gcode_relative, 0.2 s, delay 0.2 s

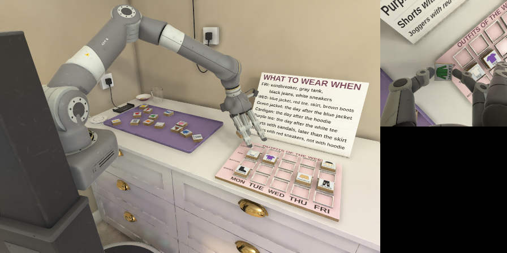R 494 -464 79, 11 -25 -96, -86 -51 3, 41, tips 0 -33 176, 30 120 162, 0 31 178, -30 116 164. Base. Camera -382 -500 533, 85 26 -45, 27 -96 -4

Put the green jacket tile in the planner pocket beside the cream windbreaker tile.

G91 G1 X-18.9 Y-52.8 Z0.2 A-0.1 B0.4 C-10.5 S25.9
